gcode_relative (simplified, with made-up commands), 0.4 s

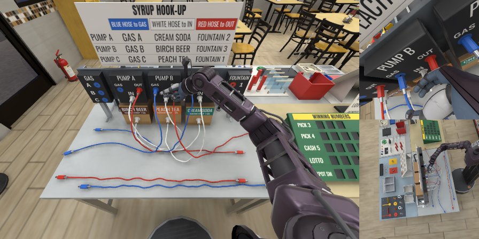R 602 -19 298, 13 94 -33, 63 -33 -70, 30, tips 12 18 104, 20 61 106, 5 60 105, -8 34 55, -18 33 50. Base. Head -9 49. Camera 129 -14 664, 65 -10 -75, -15 -99 0

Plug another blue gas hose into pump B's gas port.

G91 G1 X1.6 Y-2.3 Z-4.7 A5.8 B16.1 C-17.5 S29.9
